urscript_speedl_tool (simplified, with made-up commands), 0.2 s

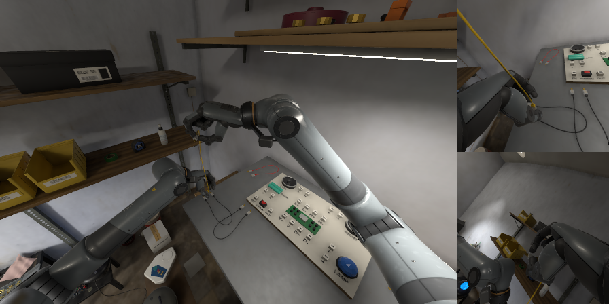R -88 204 350, -66 75 11, -73 -67 13, 1, tips 17 33 108, 25 55 109, 6 45 65, -13 42 59. L -82 508 421, 34 93 -13, -34 -1 -94, 28, tips 17 -25 124, 26 -69 124, 6 -69 124, -13 -40 67. Base. Head 0 36. Camera 1470, 0 59 81, 100 0 0

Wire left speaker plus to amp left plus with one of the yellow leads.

right: speedl(in_tool([0.000, 0.000, 0.000, 0.00, 0.00, 0.00]), a=5)
right: rq_move(254)
right: set_thumb([0.000, 0.000, 0.000])
right: set_index([0.000, 0.000, 0.000])
right: set_middle([0.000, 0.000, 0.000])
right: set_ring([-0.001, 0.006, -0.006])
left: speedl(in_tool([-0.021, 0.011, -0.008, 0.00, 0.00, 0.00]), a=5)
left: rq_move(181)
left: set_thumb([0.000, 0.000, 0.000])
left: set_index([0.000, 0.000, 0.000])
left: set_middle([0.000, 0.000, 0.000])
left: set_ring([0.000, 0.000, 0.000])
set_base([0.000, 0.000, 0.00])
set_head([0.00, 0.00])
